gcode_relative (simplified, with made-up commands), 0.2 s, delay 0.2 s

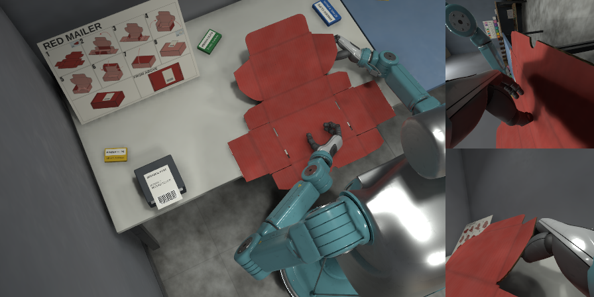R 600 -102 847, 20 92 -34, 86 0 51, 0, tips 13 49 121, 21 46 124, 4 50 125. L 374 8 797, 82 -6 -57, 0 100 -9, 45, tips 14 -16 125, 21 -76 126, 4 -77 125. Base. Camera 19 512 2122, 31 -14 -94, -42 -91 0

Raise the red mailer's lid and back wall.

T1 G91 G1 X-3.5 Y3.8 Z9.0 A-3.2 B-6.6 C4.0 S0.0
T1 M100 (thumb) 0.1 1.1 -1.1
T2 G91 G1 X0.0 Y0.0 Z0.0 A0.0 B0.0 C0.0 S42.1
T2 M100 (thumb) 0.2 0.0 -1.0
T2 M100 (index) 0.2 -1.4 0.1
